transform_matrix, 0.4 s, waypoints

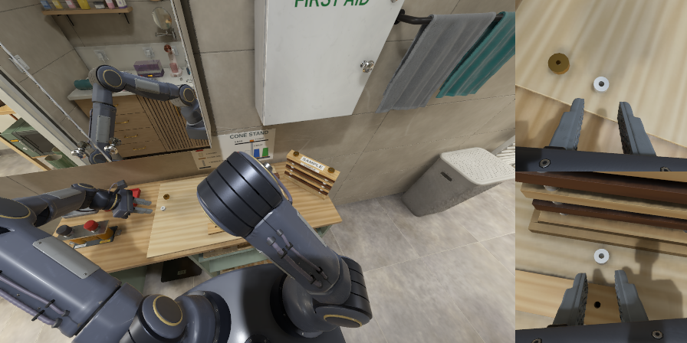R 397 -72 73, 55 15 -82, 26 -96 0, 27. L 505 380 69, 15 -55 -82, -96 -27 0, 34. Base. Camera 48 -14 743, 63 -13 -76, -20 -98 0
right matrix: 0.790 0.264 0.553 0.397 0.217 -0.965 0.151 -0.072 0.573 0.001 -0.819 0.073; gripper: 0.027
left matrix: 0.225 -0.962 0.154 0.505 -0.788 -0.273 -0.552 0.380 0.573 0.002 -0.820 0.069; gripper: 0.034
base: 0.000 0.000 0.000

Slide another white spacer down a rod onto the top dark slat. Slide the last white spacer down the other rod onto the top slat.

right matrix: 0.788 0.277 0.549 0.436 0.230 -0.961 0.154 -0.062 0.570 0.005 -0.821 0.049
left matrix: 0.224 -0.962 0.154 0.518 -0.788 -0.272 -0.552 0.342 0.573 0.003 -0.819 0.049
base: 0.000 -0.001 0.000
